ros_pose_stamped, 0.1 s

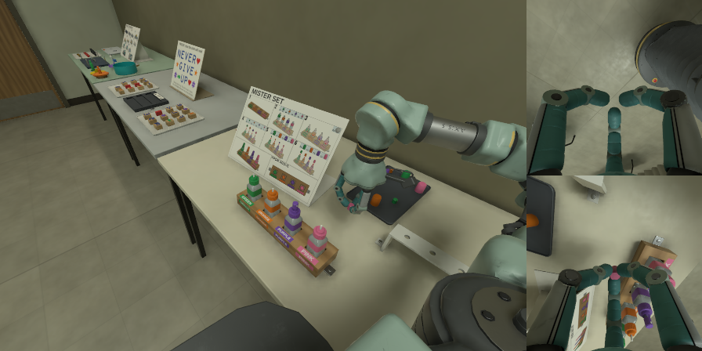R 322 -445 145, 0 -1 -100, 5 100 -1, 9, tips 0 -11 146, 11 6 146, -12 6 146. L 398 286 206, 0 1 -100, -19 -98 -1, 15, tips 0 16 132, 14 -8 132, -14 -8 132. Base. Camera 97 -45 573, 66 -40 -64, -52 -86 0
right_pose: {position: {x: 0.3222, y: -0.4451, z: 0.1450}, orientation: {x: -0.025, y: -1.000, z: 0.006, w: 0.000}}
right_gripper: {position: 0.0088}
right_thumb: {thumb_x: 0.0000, thumb_y: -0.0114, thumb_z: 0.1456}
right_index: {index_x: 0.0109, index_y: 0.0063, index_z: 0.1459}
right_middle: {middle_x: -0.0115, middle_y: 0.0064, middle_z: 0.1459}
left_pose: {position: {x: 0.3978, y: 0.2864, z: 0.2062}, orientation: {x: -0.996, y: 0.094, z: 0.001, w: 0.003}}
left_gripper: {position: 0.0152}
left_thumb: {thumb_x: 0.0000, thumb_y: 0.0155, thumb_z: 0.1322}
left_index: {index_x: 0.0138, index_y: -0.0075, index_z: 0.1325}
left_middle: {middle_x: -0.0136, middle_y: -0.0075, middle_z: 0.1324}
base: {forward: 0.0000, left: 0.0000, turn_left: 0.000}

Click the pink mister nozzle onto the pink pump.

right_pose: {position: {x: 0.3190, y: -0.3810, z: 0.1637}, orientation: {x: -0.029, y: -1.000, z: 0.004, w: 0.005}}
right_gripper: {position: 0.0000}
right_thumb: {thumb_x: 0.0000, thumb_y: 0.0035, thumb_z: 0.1376}
right_index: {index_x: -0.0090, index_y: -0.0047, index_z: 0.1329}
right_middle: {middle_x: 0.0084, middle_y: -0.0046, middle_z: 0.1329}
left_pose: {position: {x: 0.3978, y: 0.2866, z: 0.2061}, orientation: {x: -0.996, y: 0.094, z: 0.000, w: 0.002}}
left_gripper: {position: 0.0157}
left_thumb: {thumb_x: 0.0000, thumb_y: 0.0153, thumb_z: 0.1323}
left_index: {index_x: 0.0137, index_y: -0.0074, index_z: 0.1326}
left_middle: {middle_x: -0.0138, middle_y: -0.0077, middle_z: 0.1326}
